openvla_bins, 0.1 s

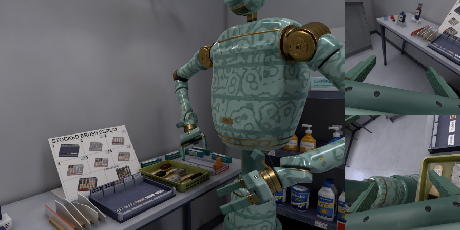R 103 183 1232, 7 75 -66, -83 41 38, 110. L 140 233 715, -90 42 12, 10 -7 99, 110. Base. Camera 1338, -3 -99 -14

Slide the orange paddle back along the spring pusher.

138 122 151 138 132 123 255 128 128 128 128 128 128 255 128 128 128
